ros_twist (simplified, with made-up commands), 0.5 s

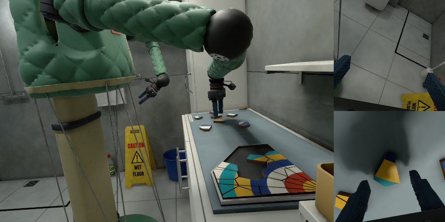R 571 137 64, 0 0 -100, -42 -91 0, 59. L 64 434 122, -82 -14 -55, -29 94 20, 110. Camera 516 -877 305, -20 96 -20, 98 18 -11

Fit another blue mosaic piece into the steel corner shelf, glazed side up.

right_twist: {linear: {x: -0.001, y: 0.018, z: -0.020}, angular: {x: 0.00, y: 0.00, z: 0.04}}
right_gripper: {position: 0.059}
left_twist: {linear: {x: -0.001, y: -0.002, z: 0.001}, angular: {x: 0.00, y: 0.00, z: 0.00}}
left_gripper: {position: 0.110}
